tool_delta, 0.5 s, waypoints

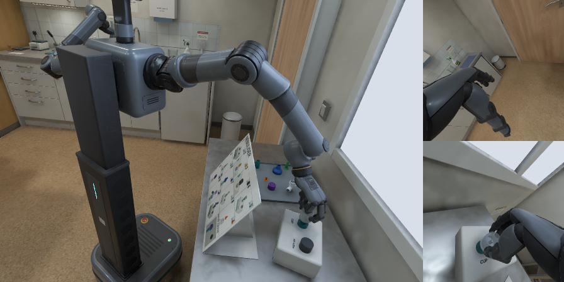R 385 576 552, 1 100 -2, 46 -2 -89, 33, tips 17 21 123, 26 70 125, 6 72 124, -14 43 56. L -536 263 1433, 0 100 0, -59 0 -81, 96, tips 17 13 122, 29 -106 123, 6 -107 125, -18 -107 121. Base. Camera 1526, 4 50 86, 100 -8 0

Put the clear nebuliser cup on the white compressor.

R500500511501499500485t504541483i498478493m500478491r500500500 L500499500 B500500500
